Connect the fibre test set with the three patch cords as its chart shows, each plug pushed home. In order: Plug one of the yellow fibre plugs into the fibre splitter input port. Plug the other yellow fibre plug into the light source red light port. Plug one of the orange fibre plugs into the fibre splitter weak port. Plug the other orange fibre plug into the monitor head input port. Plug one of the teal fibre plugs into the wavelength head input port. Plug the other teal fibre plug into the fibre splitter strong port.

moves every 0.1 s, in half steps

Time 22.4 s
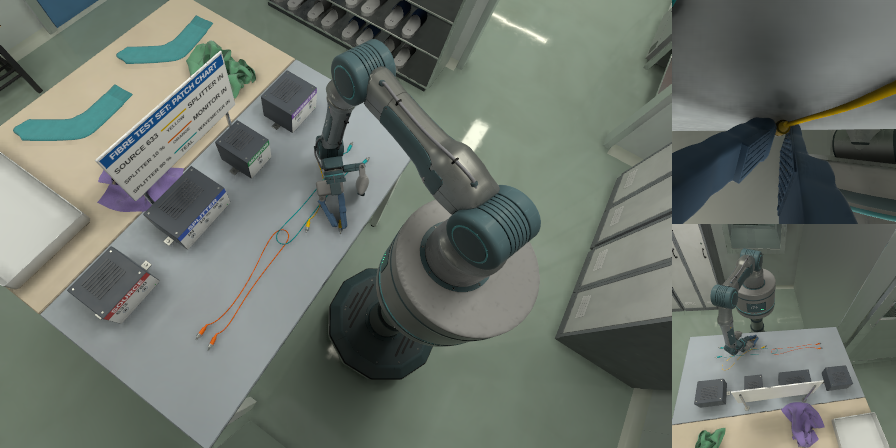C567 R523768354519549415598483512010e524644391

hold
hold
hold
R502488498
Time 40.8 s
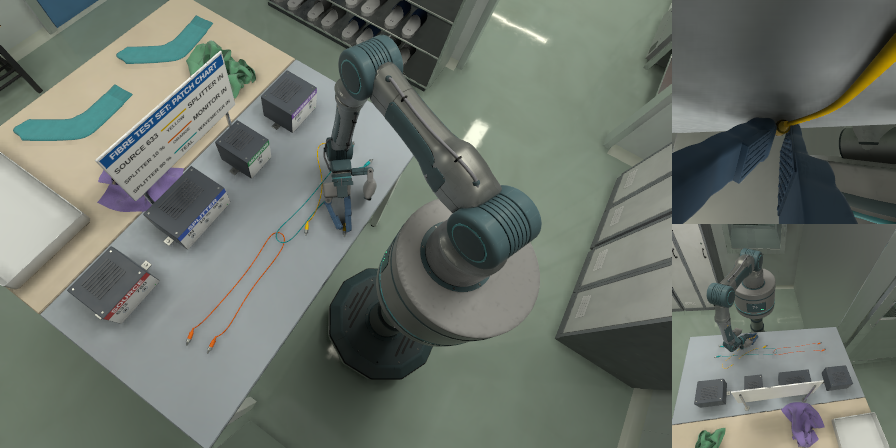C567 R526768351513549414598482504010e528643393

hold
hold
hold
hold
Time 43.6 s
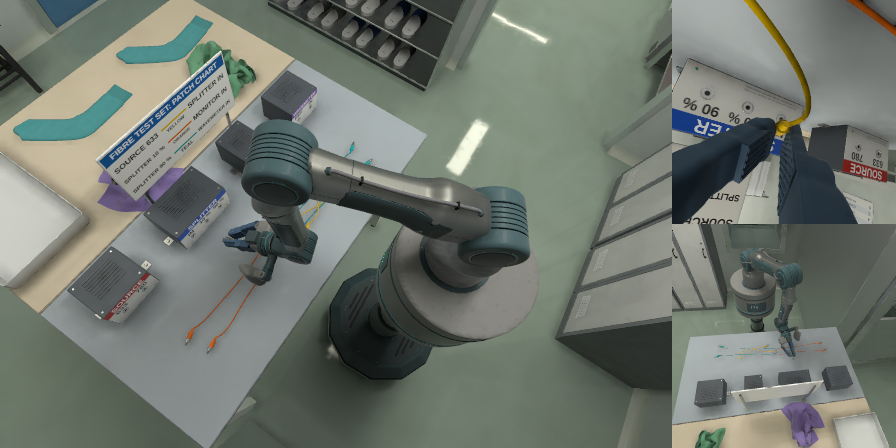C567 R438751334417552522474499404010e487623317

R407510512504542499500
R431508521500524500500
R458504519
R481500511
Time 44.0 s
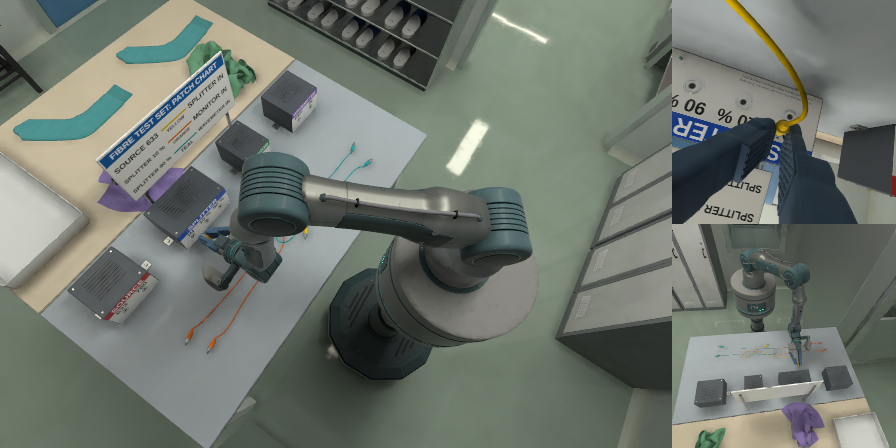C567 R420753337426552543450501413010e486626309

hold
hold
hold
hold
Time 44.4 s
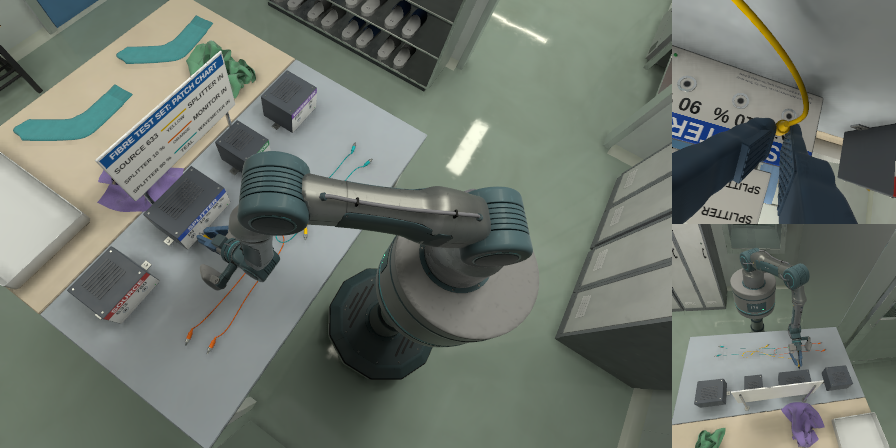C567 R419753337426552543451501413010e485626310

hold
R504496503
R505496504
hold
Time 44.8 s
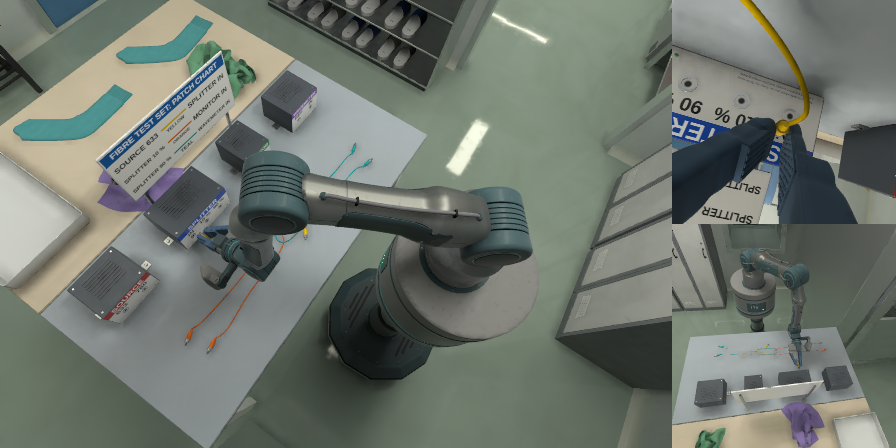C567 R419753338426552543451501413010e485626310

hold
hold
hold
hold
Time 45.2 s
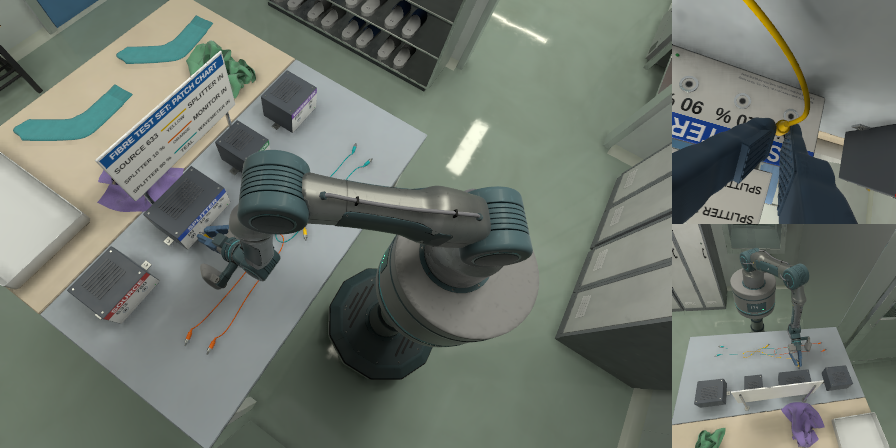C567 R419753338426552543451501413010e485626310

hold
hold
hold
hold
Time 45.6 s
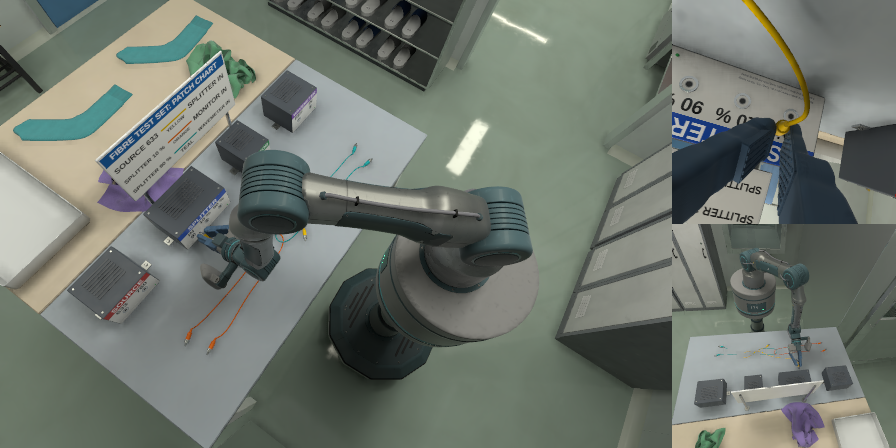C567 R419753338426552543451501413010e485626310

hold
hold
hold
hold
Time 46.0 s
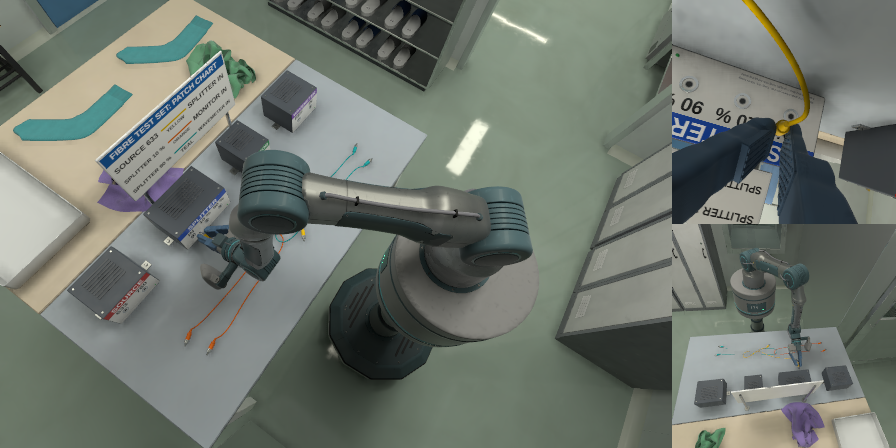C567 R419753338426552543451501413010e485626310

R503498501
R500502500
R497504499
R495506498
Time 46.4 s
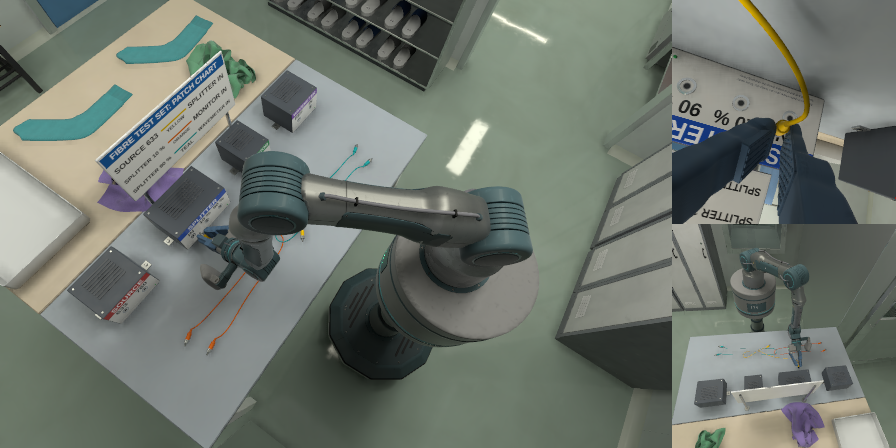C567 R419754338426552543451501413010e485627310

R495504498
R495506498
R497506499
R497506499
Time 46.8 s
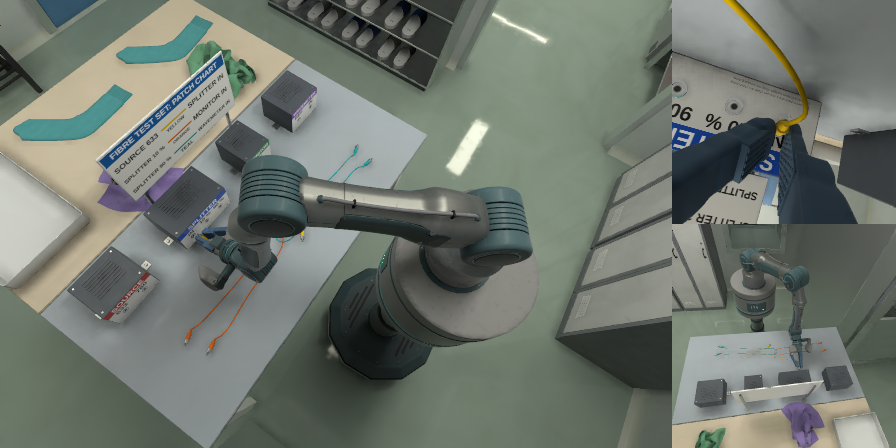C567 R417756338426552543450501413010e485629310

R496504497498502501500
R495506498
R496506500
R496504500
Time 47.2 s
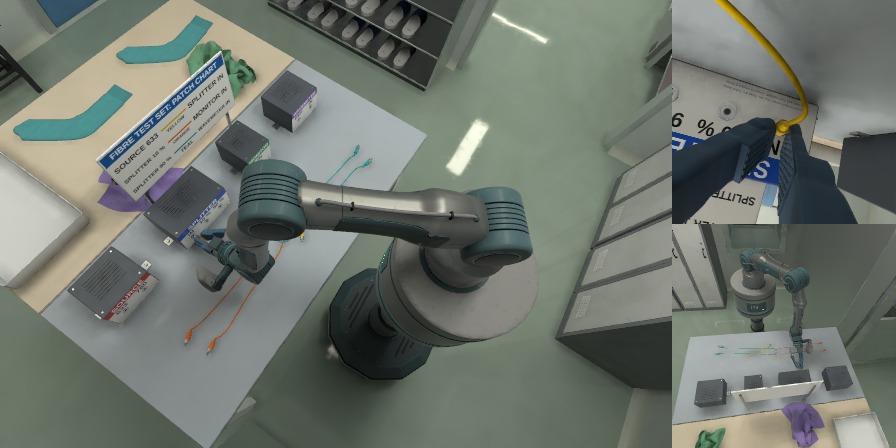C567 R415758337426552543450500414010e484632309

R496502500
R494504501
R493504504
R493500504
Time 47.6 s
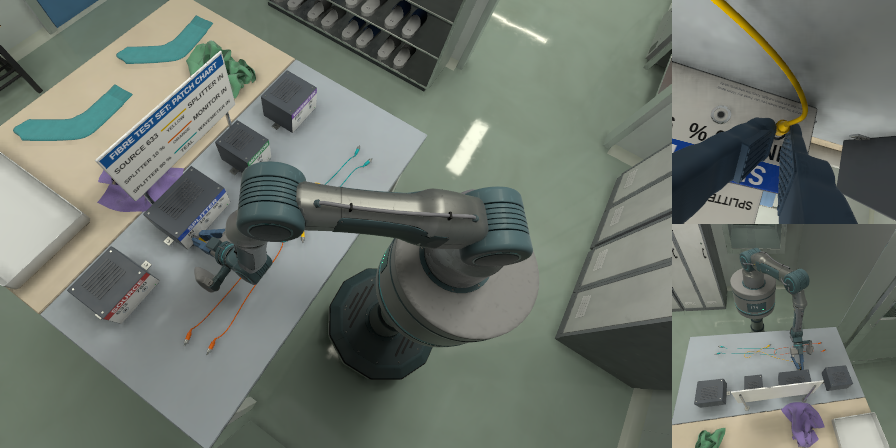C567 R414759337426552543450500414010e484633309

R493498504
R494496506501500502500
R492496507502500503492
R489494509504500507500
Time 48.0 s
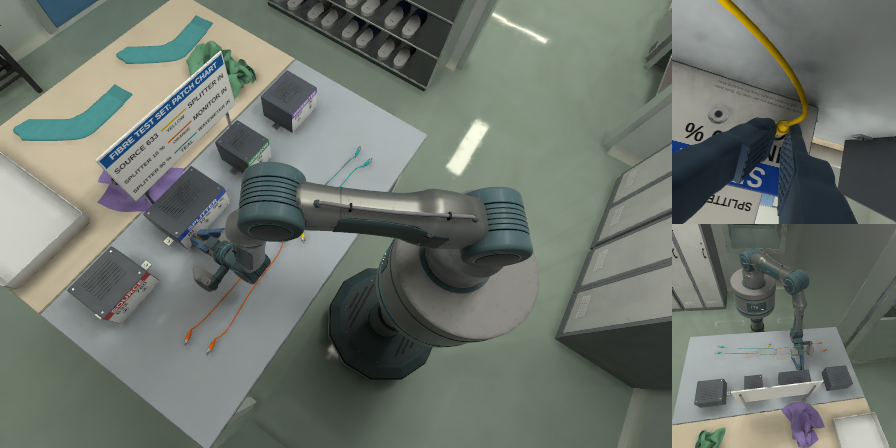C567 R412759338426551543450500414009e484634310

R487492510504500507500
R486492512
R485490513
R481490515
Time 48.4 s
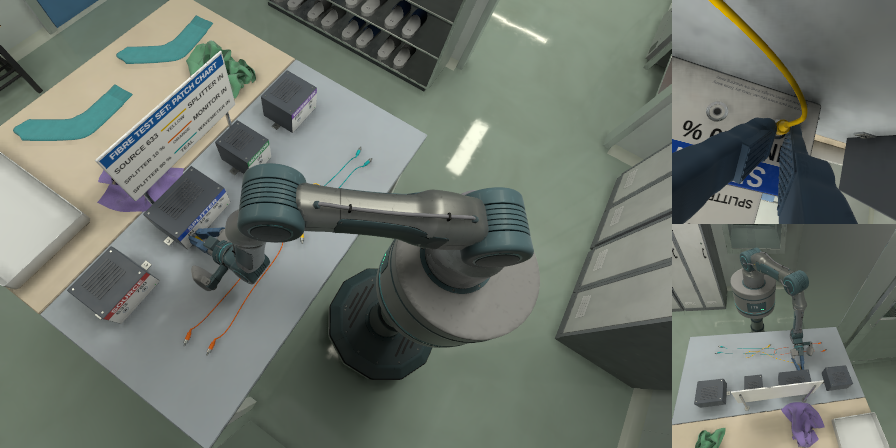C567 R411759339425549544450500414009e483635310

R503498501500500500500
R503496501501500502500
hold
hold
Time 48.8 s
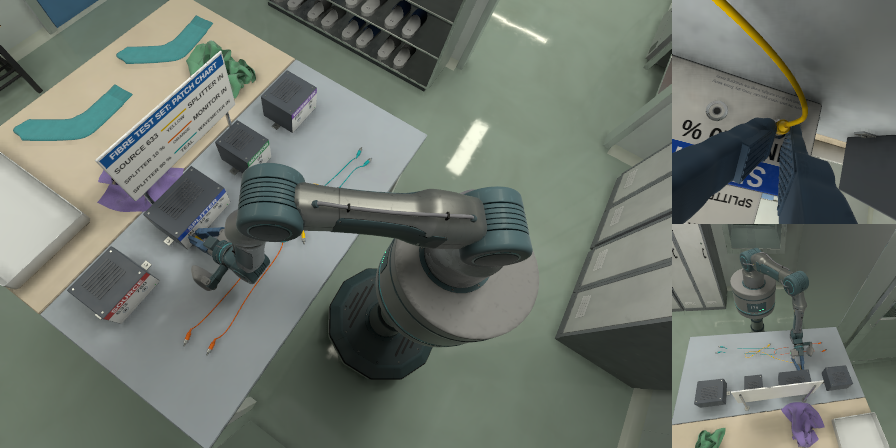C567 R411759339424548544450500413009e483635310

hold
hold
hold
R504496502499500503500
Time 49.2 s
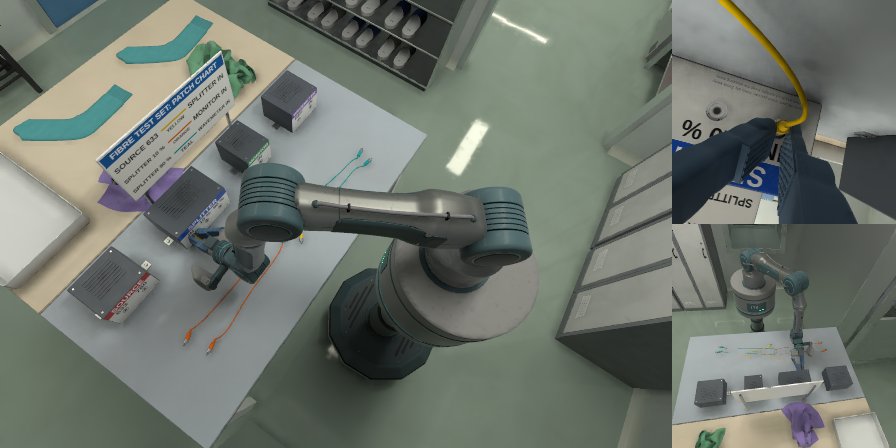C567 R411759339424549544450500413009e483635310

R504496500
hold
hold
hold
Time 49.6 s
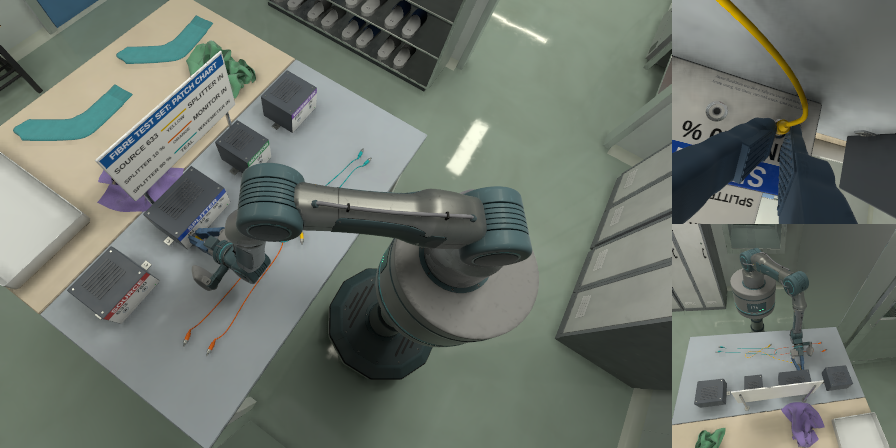C567 R411759339424548544450500413009e483636310

hold
hold
hold
hold
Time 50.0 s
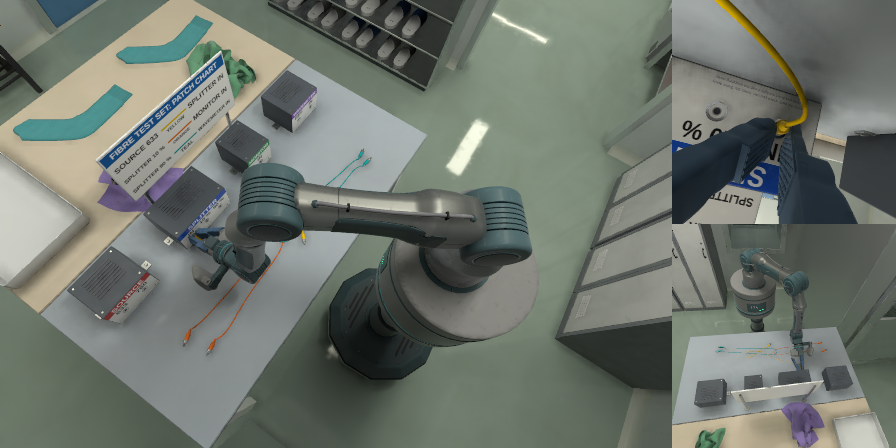C567 R411759339424548544450500413009e483636310

hold
hold
hold
hold
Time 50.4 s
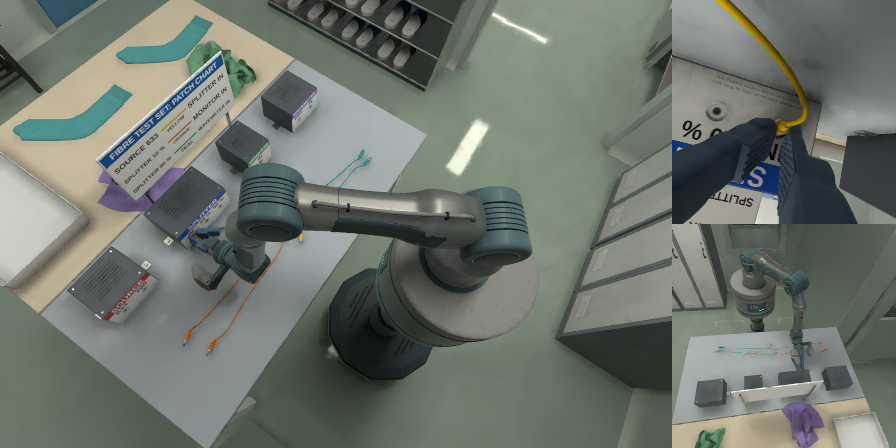C567 R411759339424548544450500413009e483636310

hold
hold
hold
hold
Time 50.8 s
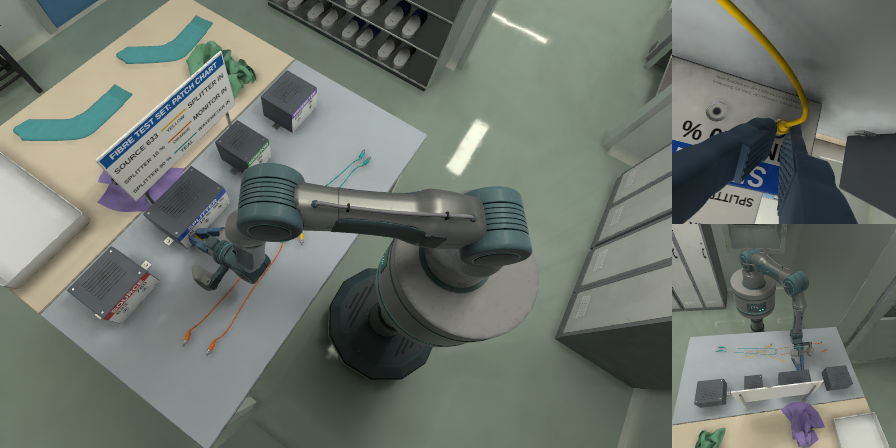C567 R411759339424548544450500413009e483636310

hold
hold
hold
hold
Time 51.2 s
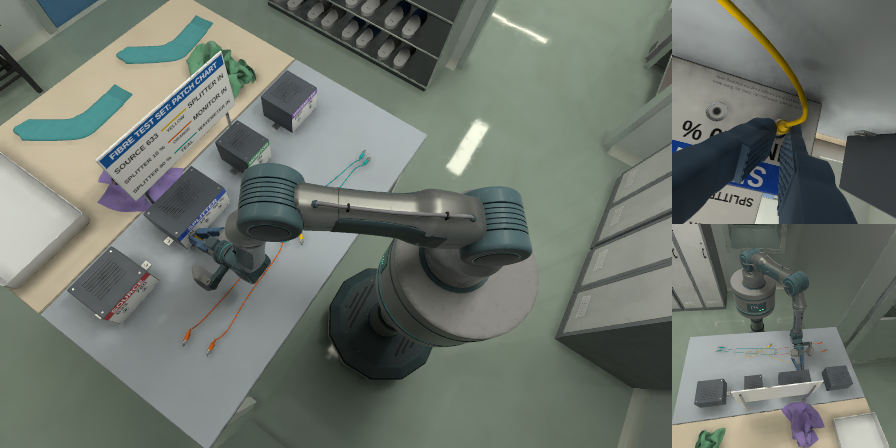C567 R411759339424548544450500413009e483636310

hold
hold
hold
hold
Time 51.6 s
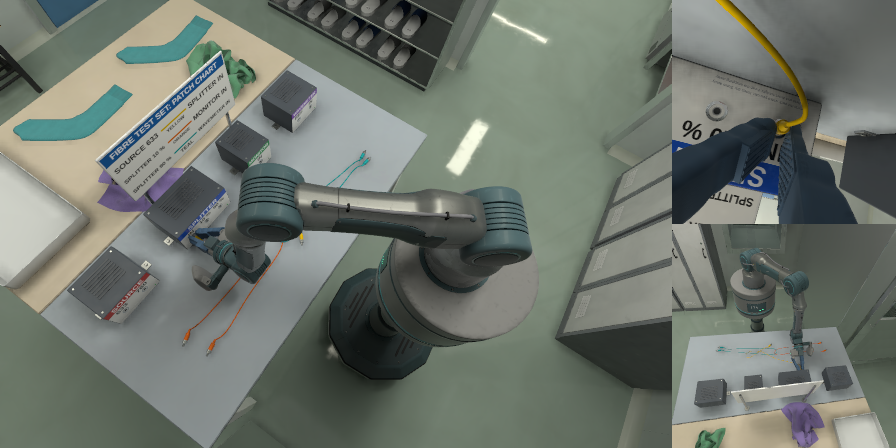C567 R411759339424548544450500413009e483636310

hold
hold
hold
hold
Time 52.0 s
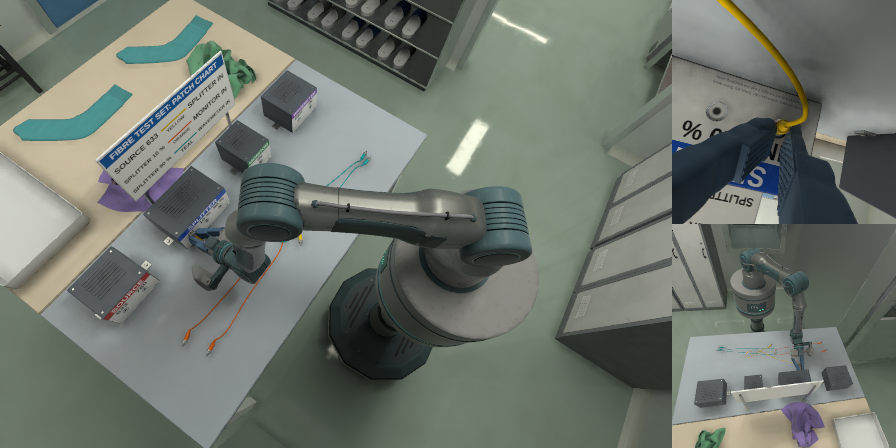C567 R411759339424548544450500413009e483636310

hold
hold
hold
hold
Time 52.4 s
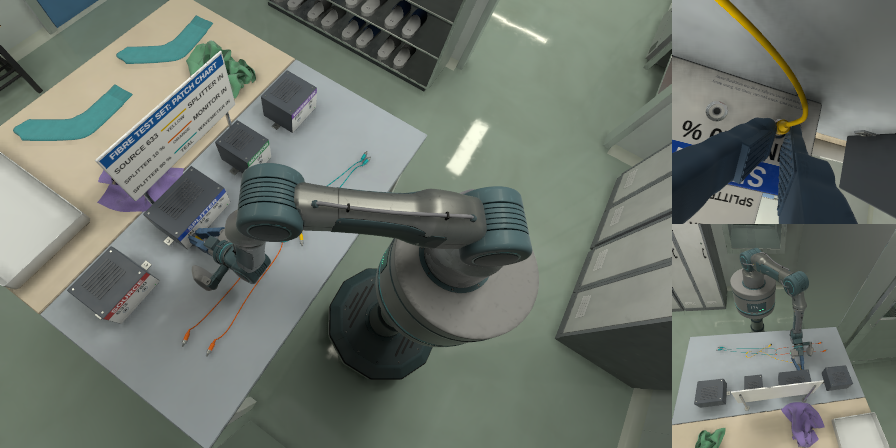C567 R411759339424548544450500413009e483636310

hold
hold
hold
hold
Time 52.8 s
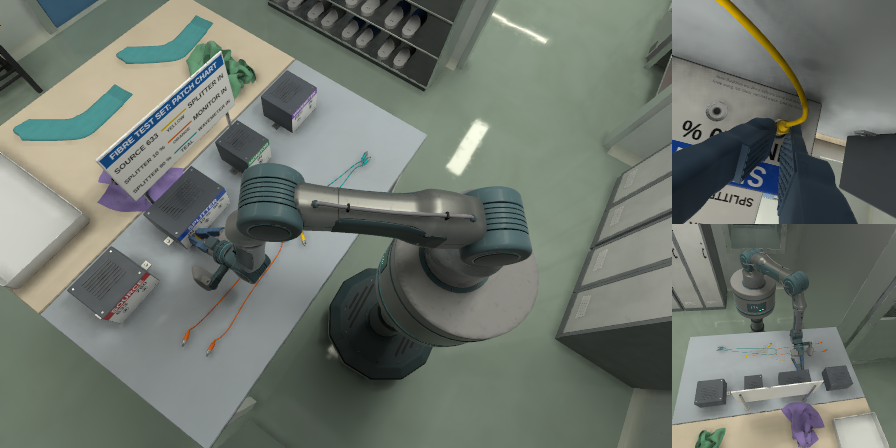C567 R411759339424548544450500413009e483636310

hold
hold
hold
hold
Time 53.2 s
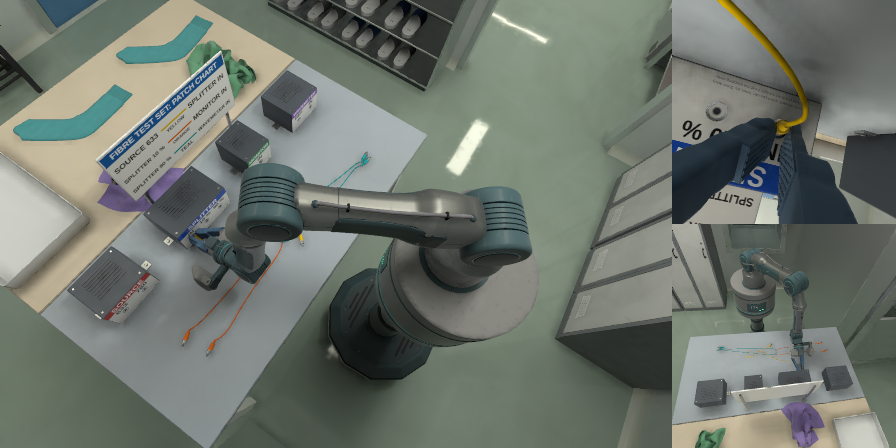C567 R411759339424548544450500413009e483636310

hold
hold
hold
hold
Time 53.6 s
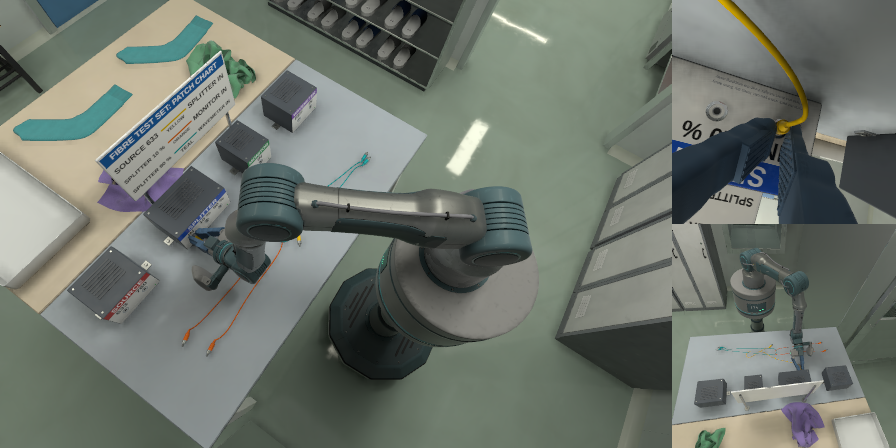C567 R411759339424548544450500413009e483636310

hold
hold
hold
hold
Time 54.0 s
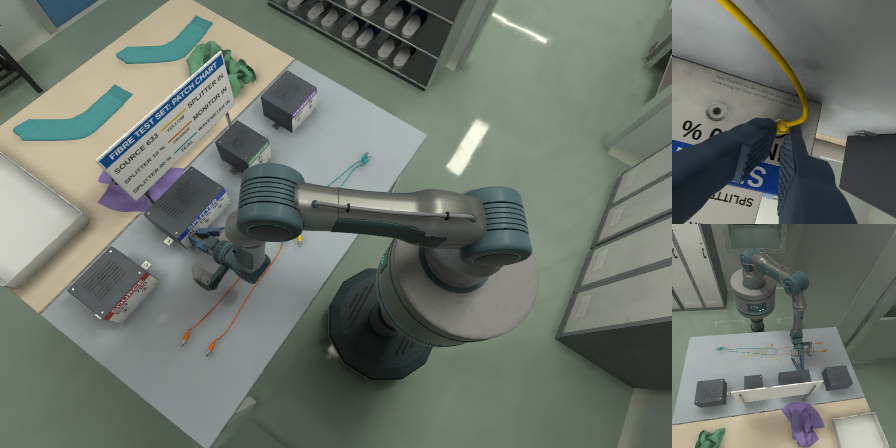C567 R411759339424548544450500413009e483636310

hold
hold
hold
hold
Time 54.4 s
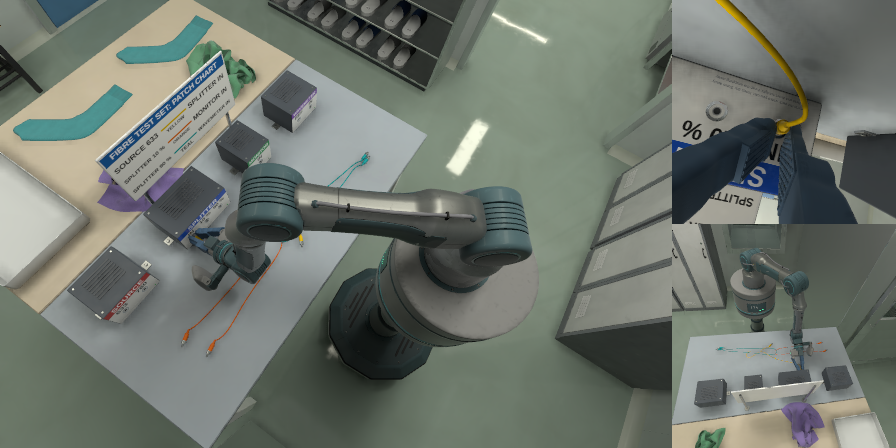C567 R411759339424548544450500413009e483636310

hold
hold
R504496500500500500510
R504496500500500500508
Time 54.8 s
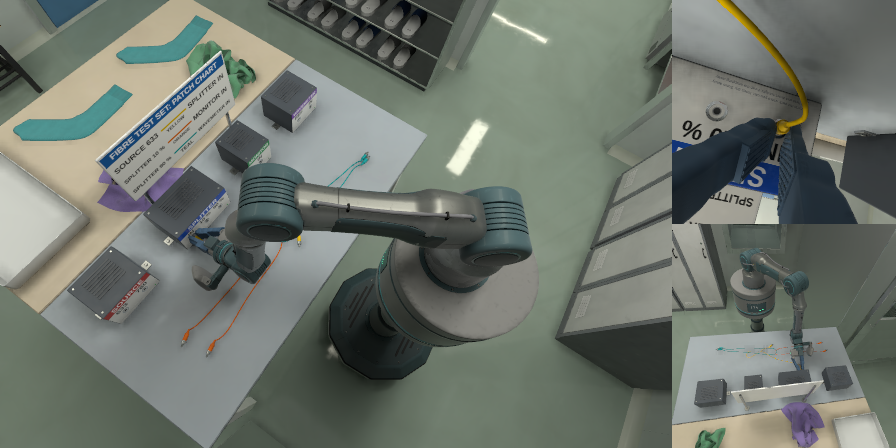C567 R411759339424548544450500413009e483636310

hold
hold
R503494501
R506482499
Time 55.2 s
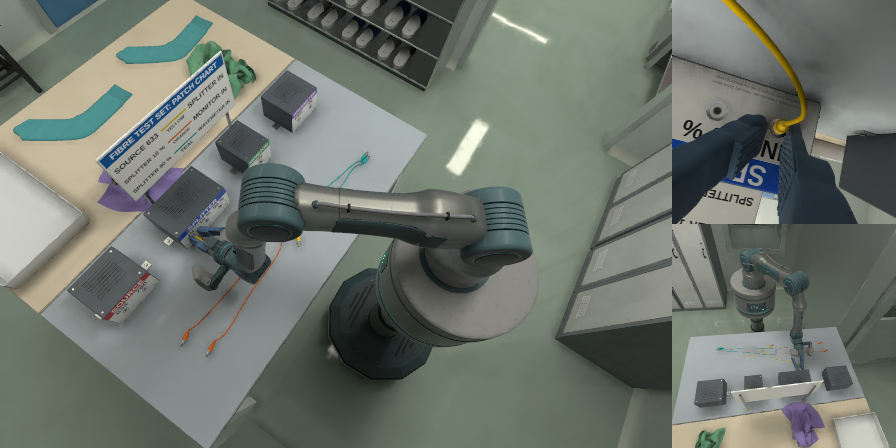C567 R411759339424548544450500413017e483635310

R512468493
R530454485500496500500
R552448482499488498500
R580446496499472494500
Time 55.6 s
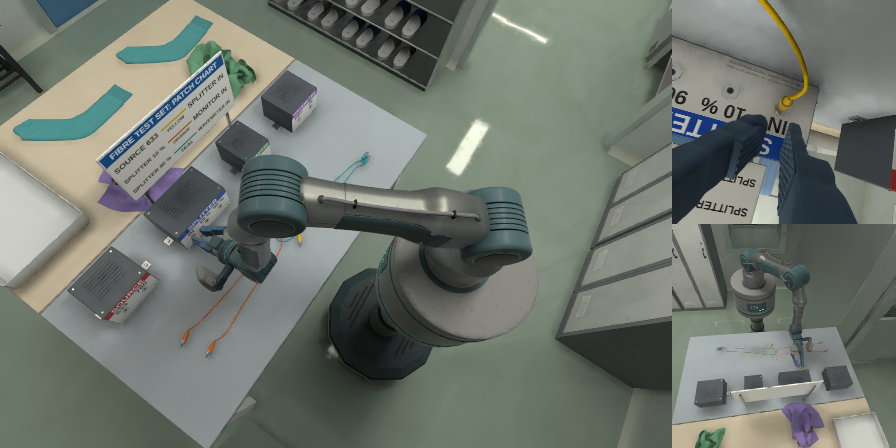C567 R417751336423548541453500412017e485626309

R600448518497458490500
R608454537494448487500
R607458546495444485500
R605458549496442484500
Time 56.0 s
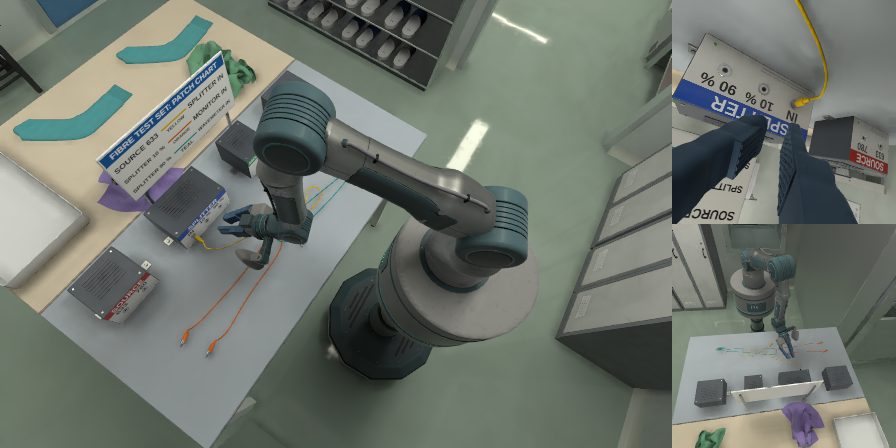C567 R438741342418556512486501401017e495610333

R601458546498440486500
R600458548499440486500
R601458551501440486500
R601460552504440487500
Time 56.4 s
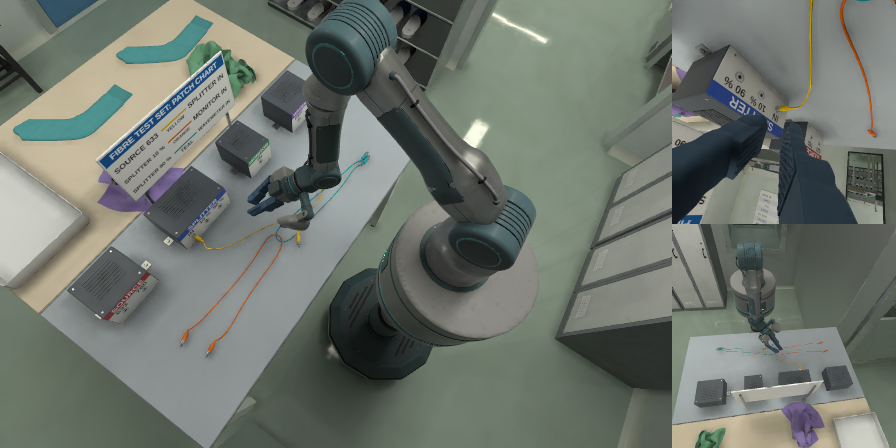C567 R458733352426564479528500404017e515597359

R599462553506440485500
R602460556508442486500
R607458559509444487500
R606460557508448488500
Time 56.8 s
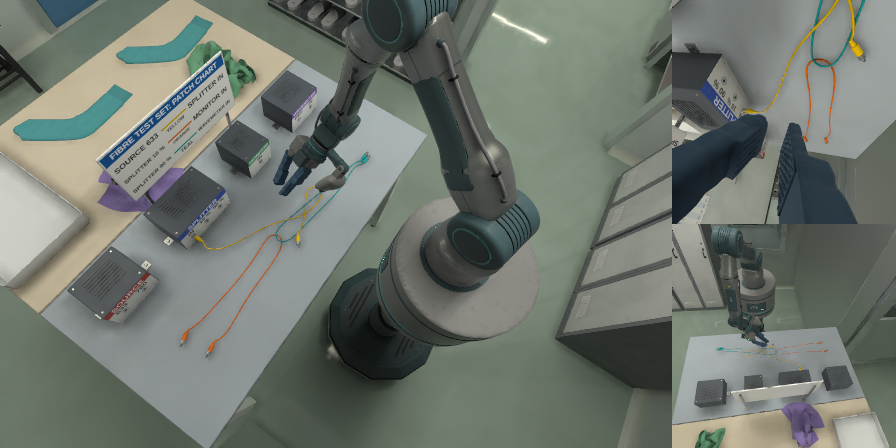C567 R477726362443571458560501420017e534588370

R599464553509454489500
R574472539507468493500
R546482526505480496500
R523492510502490496500
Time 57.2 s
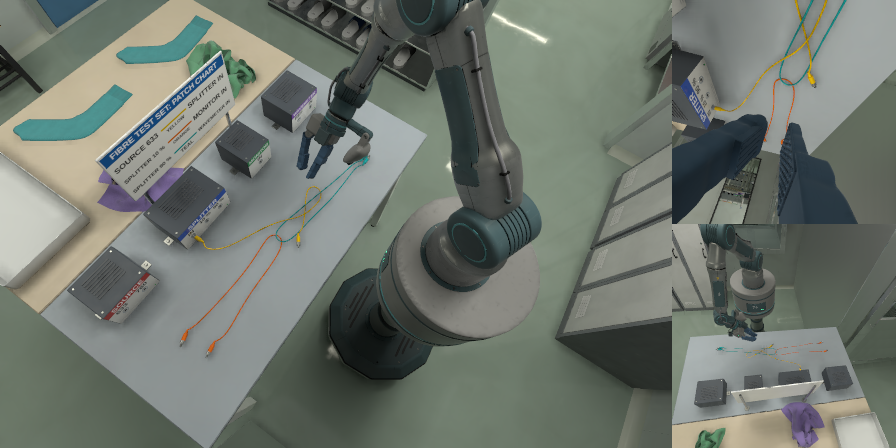C567 R496719373461576448580501441017e543584372

hold
hold
hold
hold
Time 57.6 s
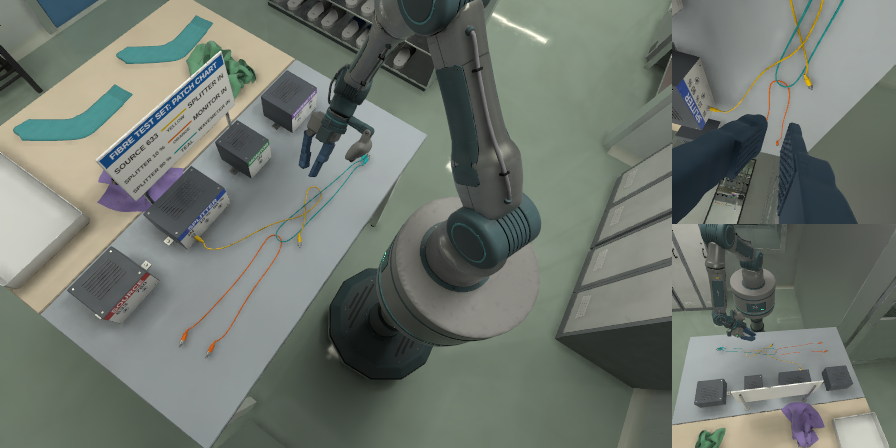C567 R497719373463577448581500442017e544583372

hold
R501498494
R500498493
hold
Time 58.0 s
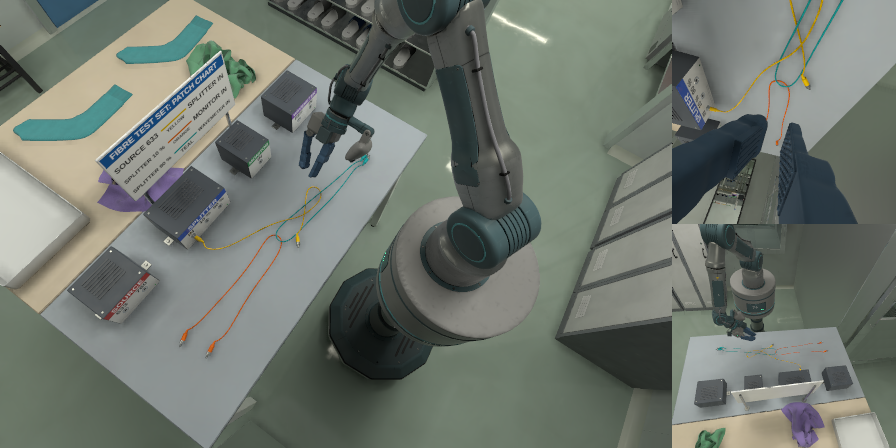C567 R497719373463577448581500442017e543583372

hold
hold
hold
hold
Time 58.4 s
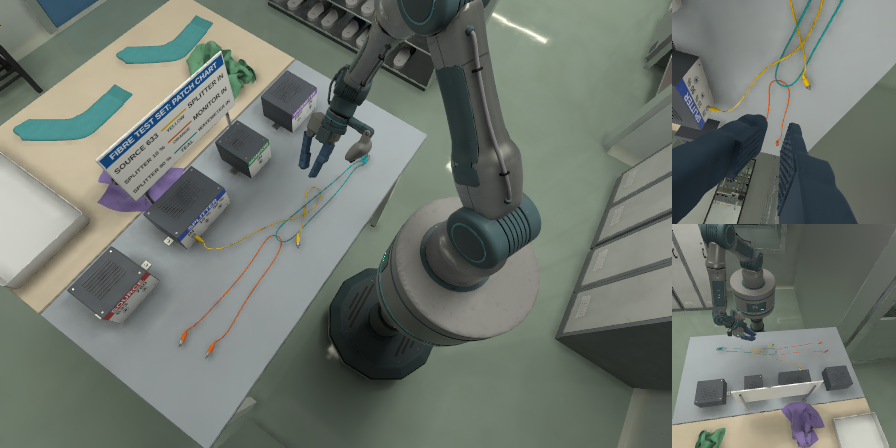C567 R496719373463577448581500442017e543583372

hold
hold
hold
hold
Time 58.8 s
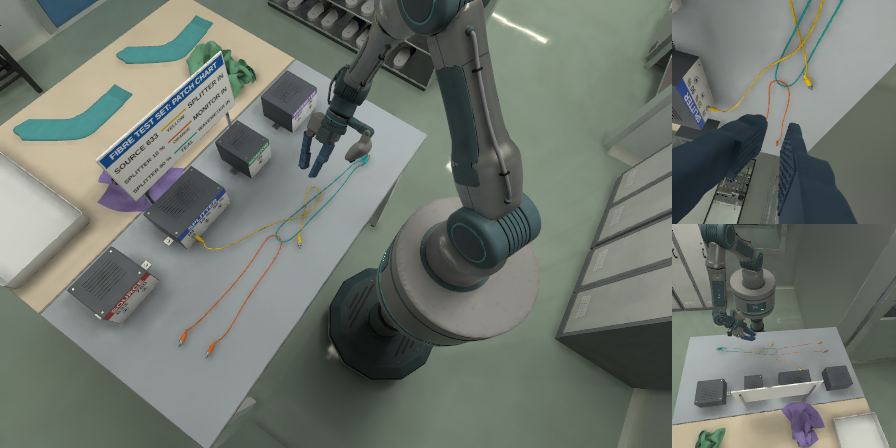C567 R496719373463577448581500442017e543583372

hold
hold
hold
hold
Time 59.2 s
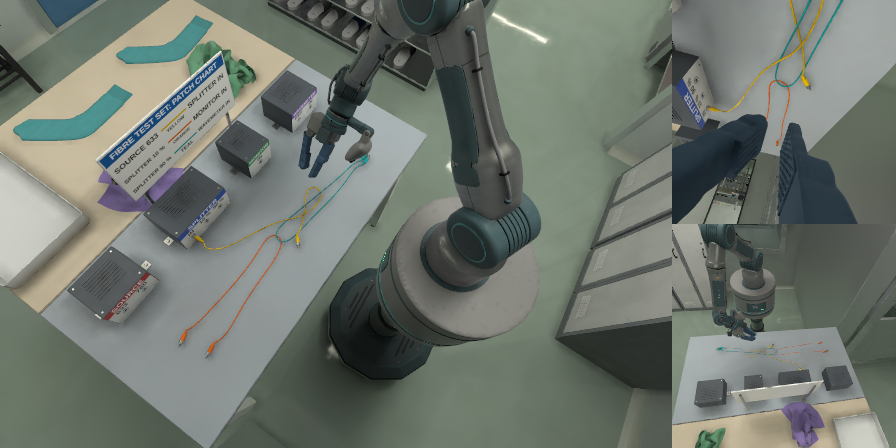C567 R496719373463577448581500442017e543583372

hold
hold
hold
hold
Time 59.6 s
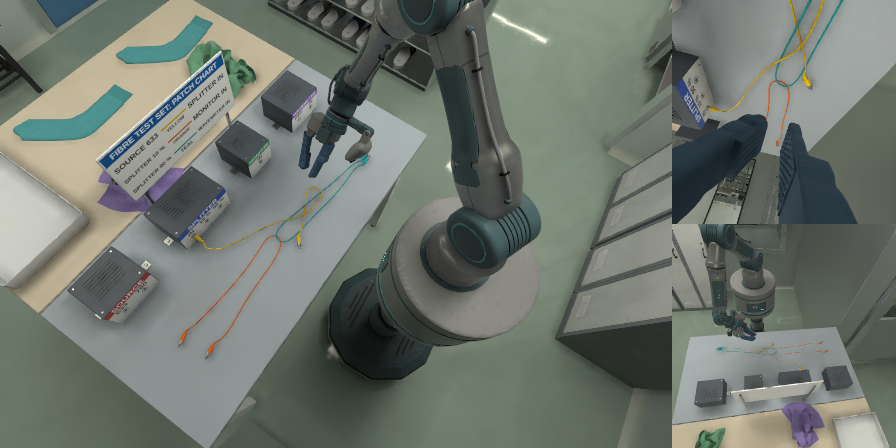C567 R496719373463577448581500442017e543583372

hold
hold
hold
hold
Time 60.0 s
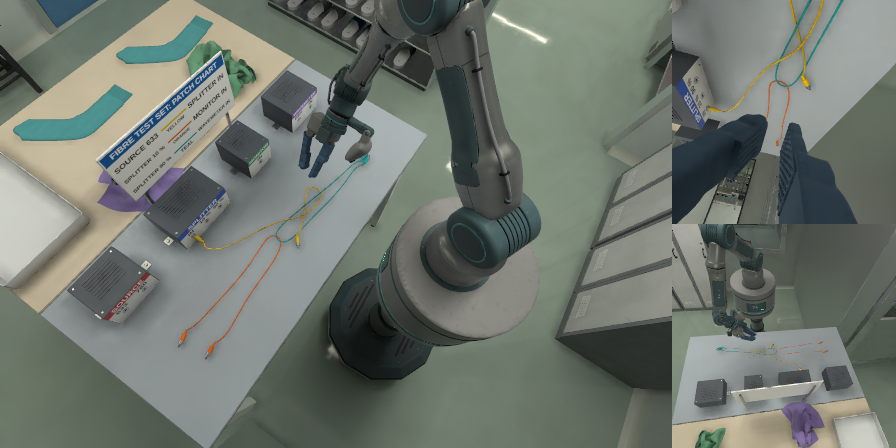C567 R496719373463577448581500442017e543583372

hold
hold
hold
hold
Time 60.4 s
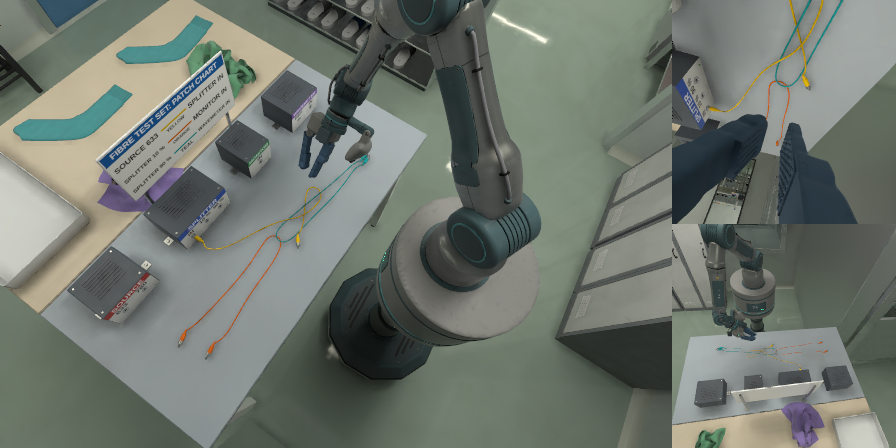C567 R496719373463577448581500442017e543583372

hold
hold
hold
hold
